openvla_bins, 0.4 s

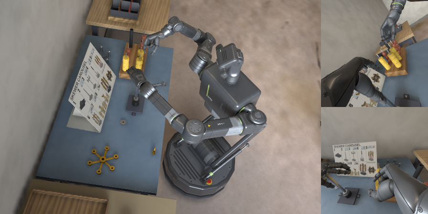R -68 -320 1931, -28 94 18, -95 -29 8, 14, tips 15 26 125, 15 68 126, 6 43 74, -10 40 66, -21 39 60. L -134 -154 1856, -29 15 94, 30 95 -5, 96, tips 15 12 123, 21 -106 124, 4 -106 125, -13 -107 122, -28 -104 102. Base. Camera 1626, 11 -57 -81

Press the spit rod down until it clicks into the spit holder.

128 128 128 128 128 128 38 128 128 128 128 128 128 128 128 128 128 128 128 128 128 128 127 130 132 128 128 128 255 128 128 128 128 128 128 128 128 128 128 128 128 128 128 128 128 128 128
